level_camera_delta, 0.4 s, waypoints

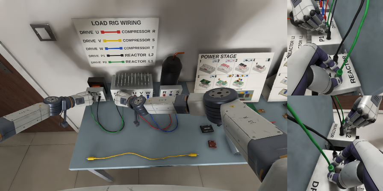R -124 652 488, -5 64 76, -100 -9 0, 2, tips 14 34 125, 17 56 126, 6 45 63, -10 43 56, -22 42 51. L -307 651 486, 2 67 75, -99 9 -5, 1, tips 13 -35 124, 17 -57 126, 7 -45 63, -10 -43 56, -22 -42 51. Base. Head 0 52. Camera 708, 0 79 62, 100 0 0

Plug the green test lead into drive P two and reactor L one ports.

R499501501500500500512t500492499i497510498m500498506r500500504l501497503 L501500500500500500514t501510500i498488499m500502506r500500504l500500503 B500500500 E500500
